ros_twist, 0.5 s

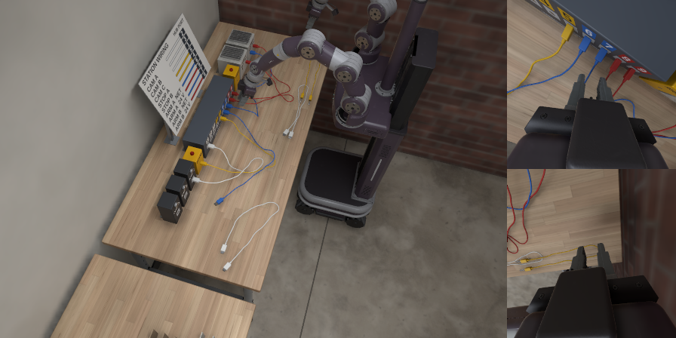R 351 -314 185, 22 0 -98, 0 -100 0, 24. L 551 180 100, 33 12 -93, 36 -93 1, 26. Base. Camera 137 1378 1551, 15 -50 -85, -96 -29 0

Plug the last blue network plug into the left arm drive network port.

right_twist: {linear: {x: 0.000, y: 0.001, z: 0.000}, angular: {x: 0.00, y: 0.00, z: 0.00}}
right_gripper: {position: 0.024}
left_twist: {linear: {x: -0.027, y: 0.217, z: -0.002}, angular: {x: 0.01, y: 0.00, z: 0.26}}
left_gripper: {position: 0.026}
cmd_vel: {linear: {x: 0.000, y: 0.000}, angular: {z: 0.000}}
